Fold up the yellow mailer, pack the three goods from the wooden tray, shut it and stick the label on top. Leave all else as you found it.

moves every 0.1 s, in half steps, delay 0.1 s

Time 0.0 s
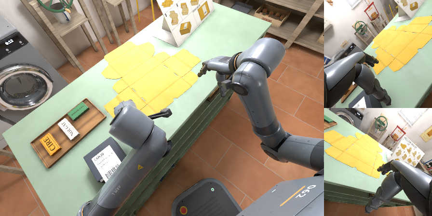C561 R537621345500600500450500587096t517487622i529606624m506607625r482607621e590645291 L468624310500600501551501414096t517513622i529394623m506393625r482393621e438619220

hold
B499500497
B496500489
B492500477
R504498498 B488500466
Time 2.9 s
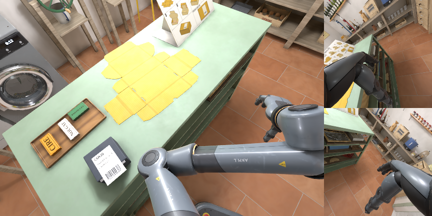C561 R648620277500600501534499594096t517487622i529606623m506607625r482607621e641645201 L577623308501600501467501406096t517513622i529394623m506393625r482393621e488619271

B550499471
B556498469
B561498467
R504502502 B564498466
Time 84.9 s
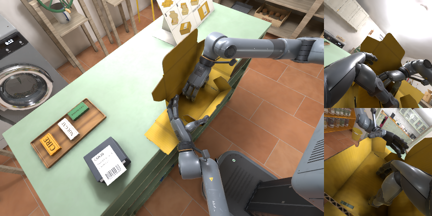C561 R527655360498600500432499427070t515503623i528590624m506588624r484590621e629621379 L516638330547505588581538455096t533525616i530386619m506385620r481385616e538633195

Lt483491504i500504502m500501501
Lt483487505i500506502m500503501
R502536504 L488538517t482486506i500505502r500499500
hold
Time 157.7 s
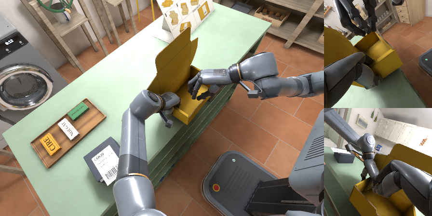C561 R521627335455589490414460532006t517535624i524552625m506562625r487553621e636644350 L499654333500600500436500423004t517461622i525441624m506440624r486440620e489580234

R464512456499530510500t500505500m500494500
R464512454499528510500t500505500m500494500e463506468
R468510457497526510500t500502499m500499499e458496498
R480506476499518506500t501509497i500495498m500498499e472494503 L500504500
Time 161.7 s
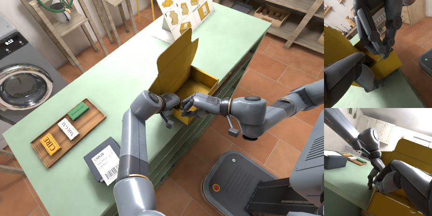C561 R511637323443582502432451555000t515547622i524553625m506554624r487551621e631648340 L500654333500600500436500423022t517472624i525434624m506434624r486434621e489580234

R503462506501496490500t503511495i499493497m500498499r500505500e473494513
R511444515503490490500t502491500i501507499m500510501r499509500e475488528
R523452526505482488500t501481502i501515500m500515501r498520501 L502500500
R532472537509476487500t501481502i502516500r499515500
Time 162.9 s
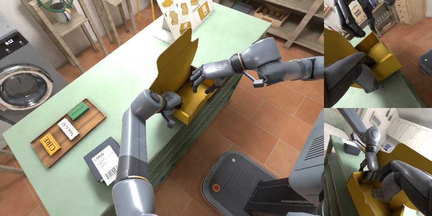C561 R528626344469595495405469508032t517522623i526571625m506571625r485571621e641633367 L501651332500600500436500423028t517475624i526431624m506431624r485431621e489578232

R526500543510468485500 L509482495500498498500
R522502542507468487500 L506490497
R516506540505468488500
R510510539505468490500
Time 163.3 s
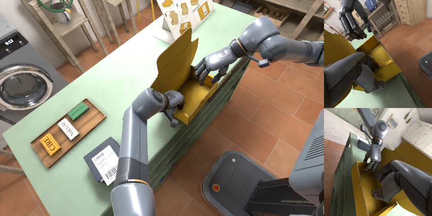C561 R534626353481598496404480482032t517522623i526571625m506571625r485571621e646623376 L503648331500600500437500422028t517475624i526431624m506431624r485431621e489576230

R506512537505466490500 L500500500
R502512536505466490500
R499512534505466490500
R499514534505466492500
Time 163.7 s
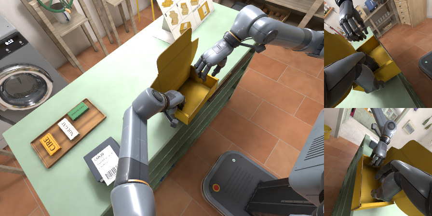C561 R536628362489599496410489457032t517522623i526571625m506571625r485571621e645617381 L503648331500600500437500422028t517475624i526431624m506431624r485431621e489576230

R499514534505466492500
R499514532505466492500
R497518532503466492500
R497530528503470494500
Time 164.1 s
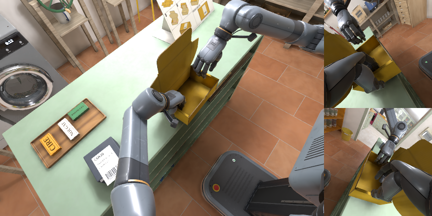C561 R536631369496600498424496435032t517522623i526571625m506571625r485571621e638613384 L503648331500600500437500422028t517475624i526431624m506431624r485431621e489576230

R498544524505476494500
R501558514502486496500
R502562504
R502542498
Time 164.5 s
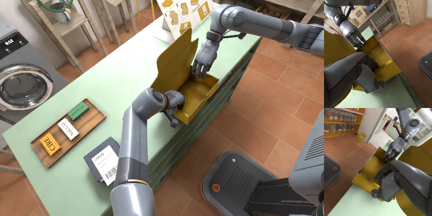C561 R536640374500600500438500422032t517522623i526571625m506571625r485571621e634613384 L503648331500600500437500422028t517475624i526431624m506431624r485431621e489576230

hold
hold
R500500500t500503500i500496500m500497500r500498500 Lt500496500i500502500m500503500r500503500
Rt500506500i499494500m500495500r500495500 Lt500494500i500504500m500505500r500505500
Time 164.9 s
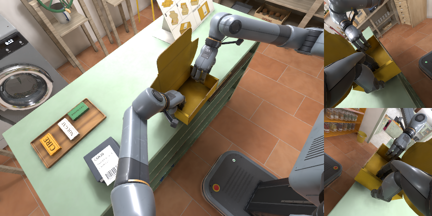C561 R536646374500600500437500422032t517522623i526571625m506571625r485571621e634615383 L503648331500600500437500422028t517475624i526431624m506431624r485431621e489576230

Ri499493500m500495500 Lr500505500
Rt500505500i499493500m500495500r500495500 Lt500495500i500504500m500505500r500506500
Rt500504500i499493499m500495500r500495500 Lt500496500i500504500m500505500r500506500
Rt500504500i499493499m500495500r500495500 Lt500496500i500504500m500505500r501506500
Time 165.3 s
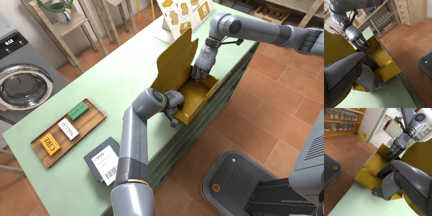C561 R536646374500600500437500422020t517528623i525563625m506566625r486566621e634615383 L503648331500600500437500422018t517470624i525435624m506436625r486437621e489576230

Rt500504500i499494500m500495500r500495500 Lt500496500i500504500m500505500r501506500
Rt500504500i500495500m500495500r500495500 Lt500496500i500504500m500505500r500501500
Rt500504500i500501500m500495500r500495500 Li500505500m500503500
Rt500504500m500495500r500495500 Lt500501500i500505500m500500499r500500499
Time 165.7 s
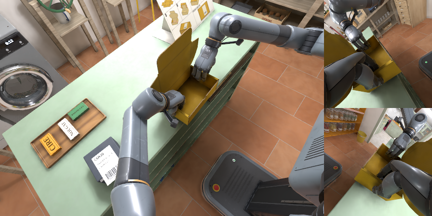C561 R536646374500600500437500422009t517533624i524557625m506560625r486560621e634615383 L503648331500600500437500422009t517466624i525440625m506441625r486442622e489576230

Rt500499500m500497500r500495500 Lt500498499i500501500m500502499r500502499
Rt501509497i499491498m500497498r500498499 Lt501488496i500504498m500505498
Rt502519493i499486496m500495497r500497499 Lt502479493i499509496m500507498r500503499
Rt503526489i499483494m500493496r500496498 Lt503473489i499513494m500509496r500504498
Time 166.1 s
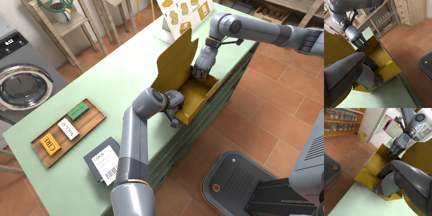C561 R536646374500600500437500422007t517534624i524557625m506557625r487556621e634615383 L503648331500600500437500422007t517465624i524442625m506442625r486441621e489576230

Ri499485494
Rt503525490i499485494m500493497 Lt503475490i499513495m500509496
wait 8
R502498498 L502498500
hold
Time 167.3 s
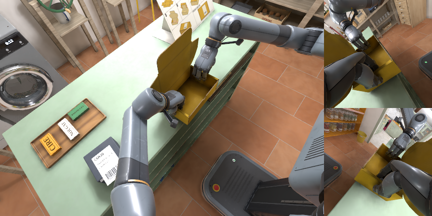C561 R536646374500600500437500422004t516535623i524555625m506556624r487556621e634615383 L503648331501600500437500422004t516463623i524443624m506442625r486442621e489576230

hold
hold
R500464500 L500464498
R500428500 L500428500
R500414500 L500414500
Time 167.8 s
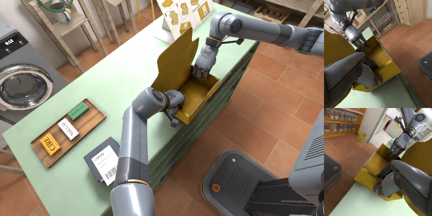C561 R536643374500600500437500422004t516535623i524555625m506556624r487556621e634614383 L503645330501600500437500422004t516463623i524443624m506442625r486442621e489574230

R500416498 L502416498t504476490r500503499
R498416500 L500416500
R498424502500502500500 L498422502e505466494
R500454500 L500452502e504472500
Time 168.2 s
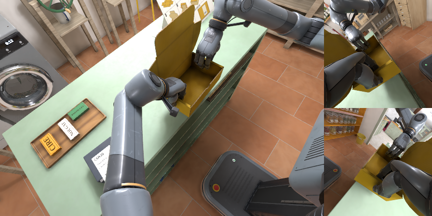C561 R536624374500600500437500422004t516535623i524555625m506556624r487556621e631608387 L503626330500600500437500422004t517463623i524443624m506442625r486442621e490567227

L502484500e502488502
R500498500
hold
hold
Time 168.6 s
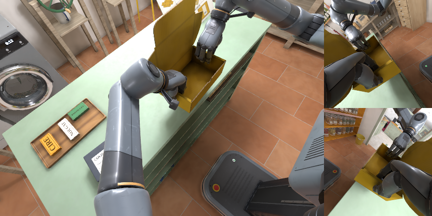C561 R536618374500600500437500422004t516535623i524555625m506556624r487556621e630606388 L503620331500600500437500422004t517463623i524443624m506442625r486442621e491563227

hold
B496500505
Rt505525490i499484493 B485500518
L502498496 B470499537
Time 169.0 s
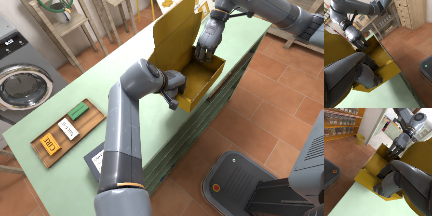C561 R536618373500600500437500422004t516535623i524555625m506556624r487556621e630606387 L503620330500600500437500422004t517463623i524443624m506442625r486442621e491563227

R505494488502500500500 L505494488 B458498554
R506492484 B453497561
L507494489 B455497557
B463498545
